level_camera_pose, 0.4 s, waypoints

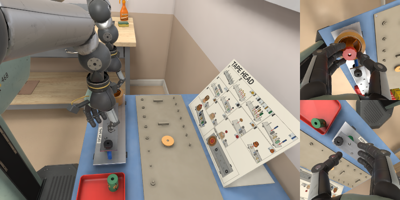R -118 437 405, 1 100 0, -78 1 63, 39, tips 0 -29 145, 23 27 147, 0 28 147, -23 27 146. L -138 475 675, 1 100 -1, 96 -1 -28, 33, tips 0 25 145, 23 -20 146, 0 -25 147, -23 -16 145. Base. Camera 583, 4 63 78, 100 -7 0
R471609351501600500422501563039t500500500i500500500m500500500r500500500 L465619419501600499596499472033t500500500i500500500m500500500r500500500 B500500500

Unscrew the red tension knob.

R470609352501600500422500563039 L465619419501600499578500563016t500494499i500499500m500507498r500499500
